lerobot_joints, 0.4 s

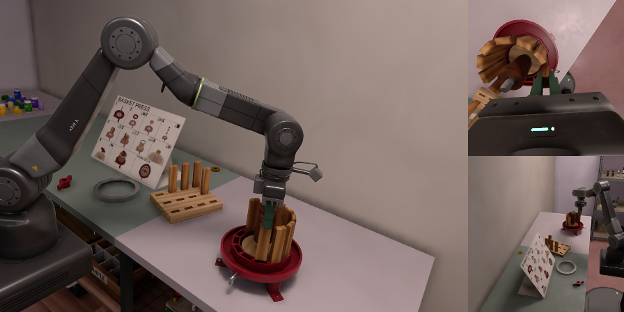R joints 50 45 61 0 74 10, 395 -502 203, 0 0 -100, -86 -51 0, 11. Torso joints 452. Base. Camera -235 -815 643, 76 52 -38, 60 -79 11
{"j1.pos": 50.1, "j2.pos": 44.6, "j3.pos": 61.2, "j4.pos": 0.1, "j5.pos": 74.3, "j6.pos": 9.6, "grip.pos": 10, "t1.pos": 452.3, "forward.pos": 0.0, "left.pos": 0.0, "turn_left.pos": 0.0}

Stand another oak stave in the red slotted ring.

{"j1.pos": 50.1, "j2.pos": 46.1, "j3.pos": 62.8, "j4.pos": 0.0, "j5.pos": 71.2, "j6.pos": 9.6, "grip.pos": 0, "t1.pos": 452.3, "forward.pos": 0.0, "left.pos": 0.0, "turn_left.pos": 0.0}
